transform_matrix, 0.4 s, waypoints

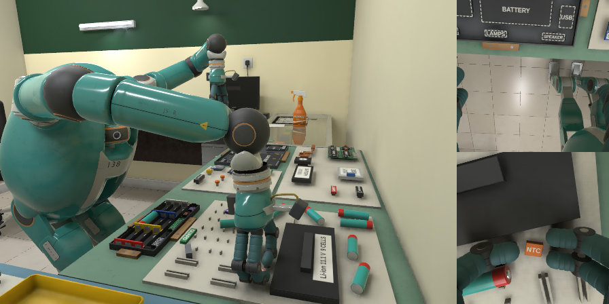R 683 -404 10, 13 -3 -99, -17 -99 1, 23, tips 0 -20 129, 12 19 131, -12 19 130. L 367 313 203, 0 0 -100, 0 -100 0, 126, tips 0 75 145, 12 -74 147, -12 -74 147. Base. Camera 767 -859 327, -29 93 -24, 96 29 -2
right matrix: 0.977 -0.170 0.128 0.683 -0.168 -0.985 -0.029 -0.404 0.131 0.007 -0.991 0.010; gripper: 0.023; thumb: 0.000 -0.020 0.129; index: 0.012 0.019 0.131; middle: -0.012 0.019 0.130
left matrix: 1.000 0.001 0.000 0.367 0.001 -1.000 0.000 0.313 0.000 0.000 -1.000 0.203; gripper: 0.126; thumb: 0.000 0.075 0.145; index: 0.012 -0.074 0.147; middle: -0.012 -0.074 0.147
base: 0.000 0.000 0.000

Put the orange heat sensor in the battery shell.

right gripper: 0.010; thumb: 0.000 -0.014 0.129; index: 0.012 0.011 0.131; middle: -0.012 0.011 0.130
